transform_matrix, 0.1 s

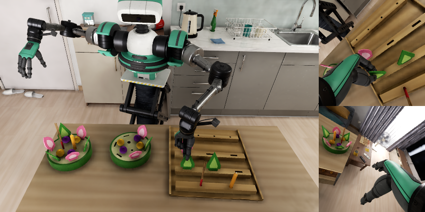R 392 -438 1092, 0 0 -100, 100 0 0, 96, tips 15 -12 123, 21 106 124, 4 106 125, -13 107 122, -28 104 102. L 555 367 906, 47 11 -88, 85 20 48, 2, tips 15 -36 125, 24 -54 126, 6 -53 126, -10 -40 66, -21 -39 59. Base. Camera 1191 392 1630, -78 -19 -60, -26 96 3
right matrix: 0.000 1.000 -0.003 0.392 1.000 0.000 0.003 -0.438 0.003 -0.003 -1.000 1.092; gripper: 0.096; thumb: 0.015 -0.012 0.123; index: 0.021 0.106 0.124; middle: 0.004 0.106 0.125; ring: -0.013 0.107 0.122; little: -0.028 0.104 0.102
left matrix: -0.231 0.852 0.470 0.555 0.973 0.204 0.108 0.367 -0.004 0.482 -0.876 0.906; gripper: 0.002; thumb: 0.015 -0.036 0.125; index: 0.024 -0.054 0.126; middle: 0.006 -0.053 0.126; ring: -0.010 -0.040 0.066; little: -0.021 -0.039 0.059
base: 0.000 0.000 0.000

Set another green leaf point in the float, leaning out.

left matrix: -0.231 0.851 0.471 0.555 0.973 0.204 0.109 0.367 -0.003 0.483 -0.876 0.906; gripper: 0.000; thumb: 0.015 -0.041 0.123; index: 0.023 -0.052 0.125; middle: 0.006 -0.051 0.124; ring: -0.010 -0.040 0.065
